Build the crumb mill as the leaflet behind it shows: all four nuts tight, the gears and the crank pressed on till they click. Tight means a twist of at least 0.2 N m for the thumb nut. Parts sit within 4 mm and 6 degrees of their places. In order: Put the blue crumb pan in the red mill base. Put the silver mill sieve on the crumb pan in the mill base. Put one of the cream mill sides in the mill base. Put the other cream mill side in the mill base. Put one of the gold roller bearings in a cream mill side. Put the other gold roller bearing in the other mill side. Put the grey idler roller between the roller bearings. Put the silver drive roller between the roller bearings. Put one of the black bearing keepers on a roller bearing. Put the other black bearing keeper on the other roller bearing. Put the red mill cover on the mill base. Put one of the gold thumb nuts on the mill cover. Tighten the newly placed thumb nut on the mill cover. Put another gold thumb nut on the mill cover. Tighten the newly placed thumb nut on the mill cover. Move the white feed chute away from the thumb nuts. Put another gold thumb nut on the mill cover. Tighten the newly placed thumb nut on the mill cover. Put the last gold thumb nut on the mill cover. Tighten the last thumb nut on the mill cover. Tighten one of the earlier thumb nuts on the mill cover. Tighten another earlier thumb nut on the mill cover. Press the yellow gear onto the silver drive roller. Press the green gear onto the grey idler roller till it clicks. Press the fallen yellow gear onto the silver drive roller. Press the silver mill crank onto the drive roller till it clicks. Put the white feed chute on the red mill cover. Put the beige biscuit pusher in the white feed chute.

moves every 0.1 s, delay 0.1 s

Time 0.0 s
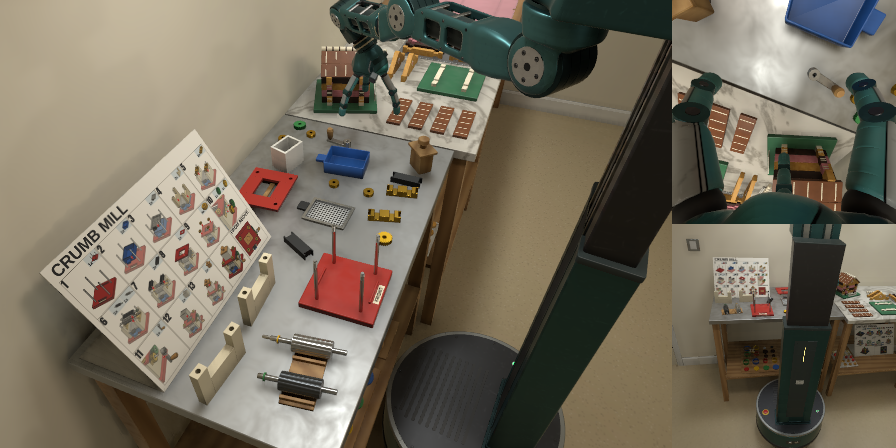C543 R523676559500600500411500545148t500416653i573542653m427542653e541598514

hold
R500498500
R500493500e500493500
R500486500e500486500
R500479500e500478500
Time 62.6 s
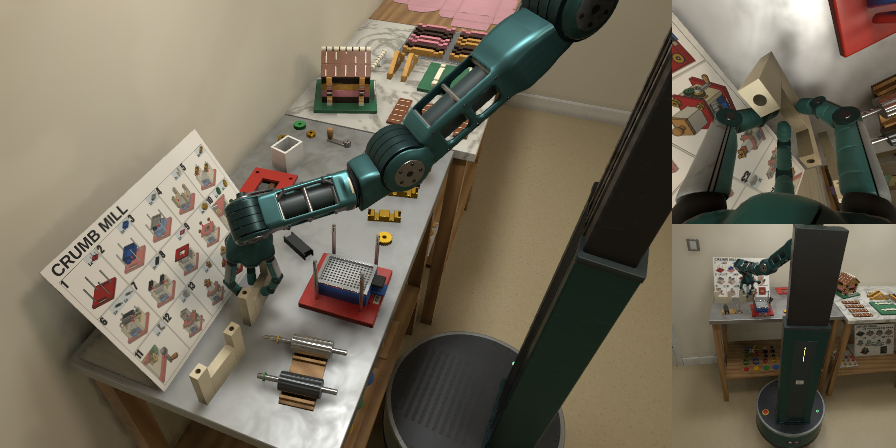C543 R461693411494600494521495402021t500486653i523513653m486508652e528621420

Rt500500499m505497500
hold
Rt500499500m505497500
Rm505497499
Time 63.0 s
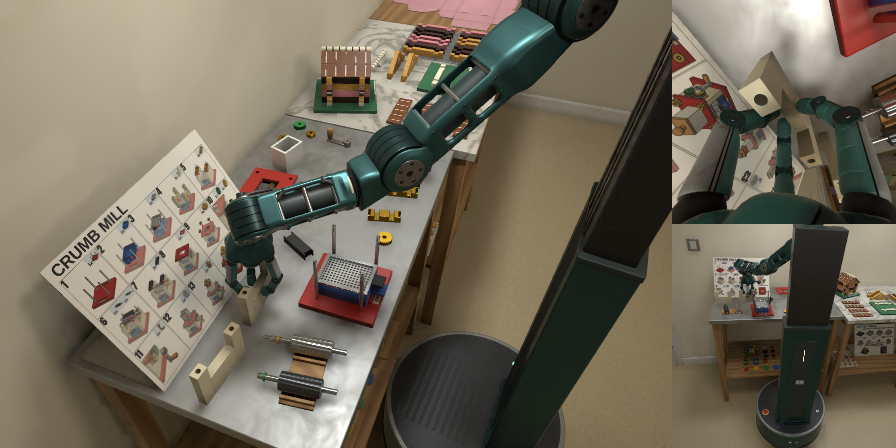C543 R461693411494600494521495402018t500486653i523513653m490505654e528621420

Rt500499500m506497499
Rt500503498i495497498m506497496
Rt500509496i487493495m513493492
Rt500514493i480488490m519489486
Ri481489491m517490489
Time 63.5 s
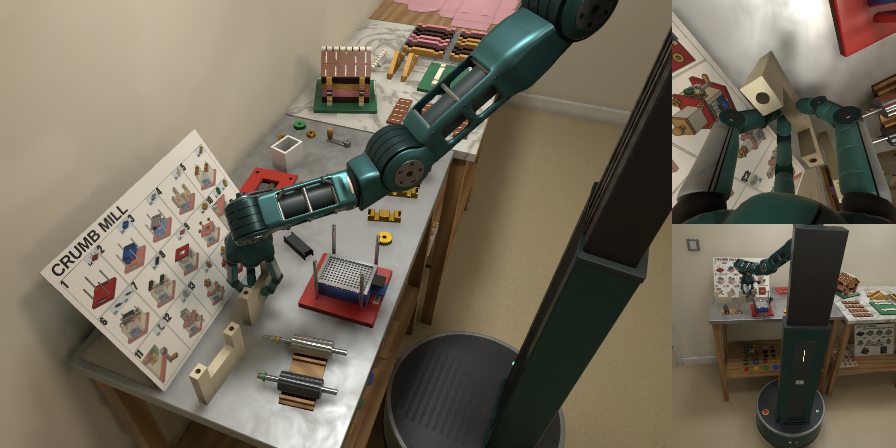C543 R461694411494600494521495402011t500492650i523513653m494503652e528621420

Rt500506497i484491493m513493492
hold
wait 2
R500498500
R500495500
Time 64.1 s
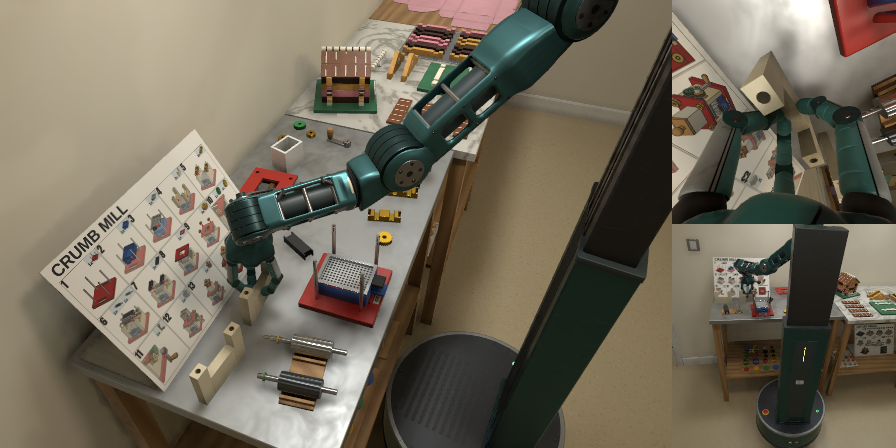C543 R461693411494600494521495402011t500492650i523513653m494503652e528621420

R500488500
R500481500t500507496i482490491m514492490
R500474500t500509495i480489490m516491488
R501469500500498499500t500510494i478487488m518490486
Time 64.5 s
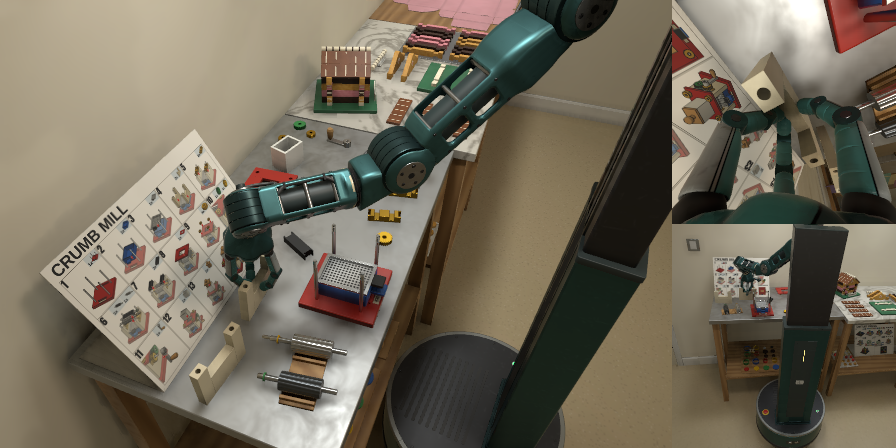C543 R461686411494600494521495402011t500492650i523513653m494503651e530623421

R502469500500494499500m518490487
R504472500500490500500
R507472500500487500500
R510470499500484500500
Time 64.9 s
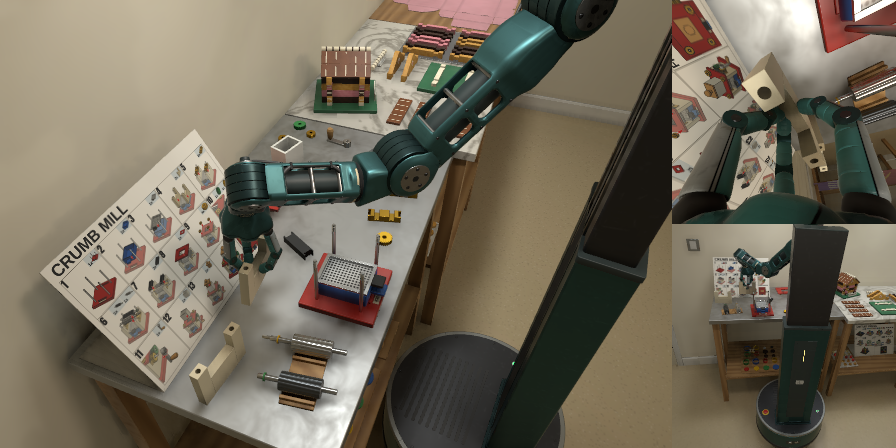C543 R462674411495600493535495406010t500493649i522513652m495503651e532626422

R514470498500483500500
R517472497500482500500
R519475496500482500500
R520477496500482500500
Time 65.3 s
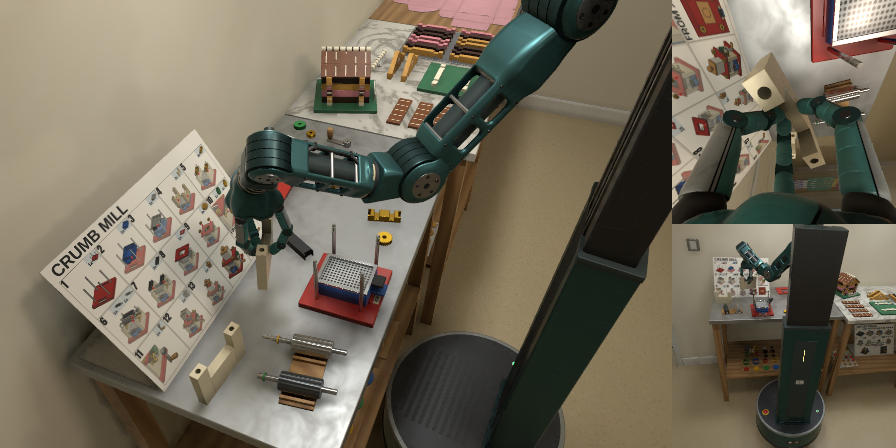C543 R469662410496600492558496419010t500493649i522513652m495503651e538630423

R521480497500482499500
R521482497500482499500
R523484497500482500500
R523486496500482500500
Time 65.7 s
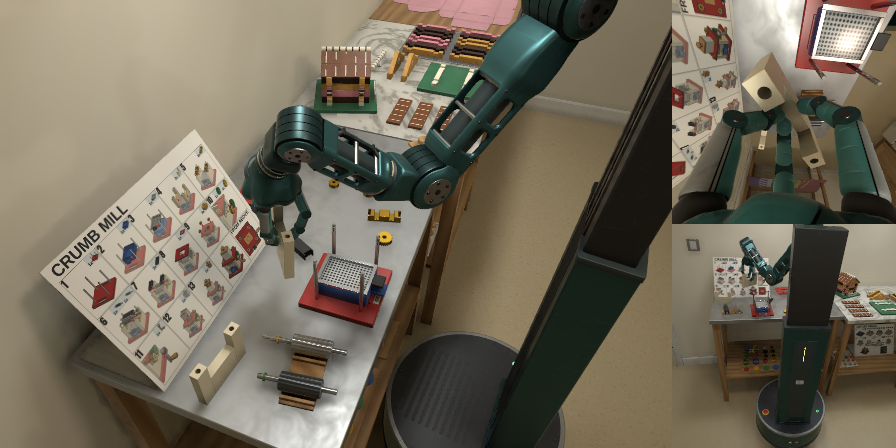C543 R479654408499600492578496438010t500493649i522513652m495503651e543634423

R523488496500482499500
R523490496500482499500
R522492496500482500500
R522495496500482500500
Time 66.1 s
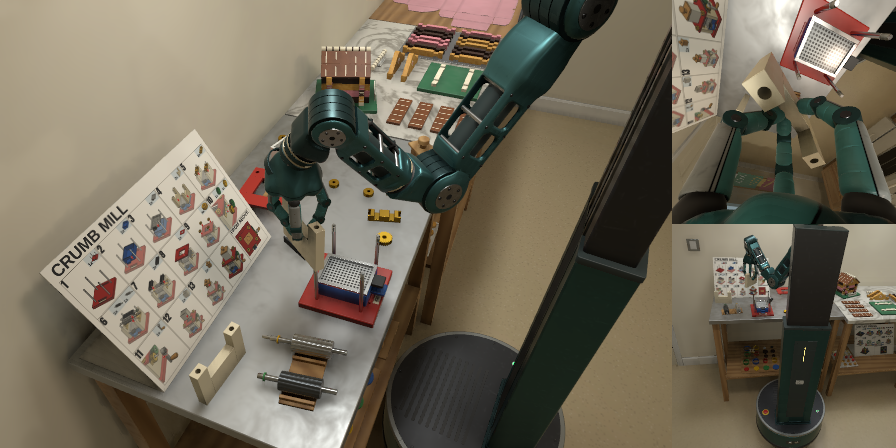C543 R490650406501600492593496465010t500493649i522513652m495503651e548637424

R521497496500482500500
R521499497500482499500
R519501497500482499500
R517504497500482500500
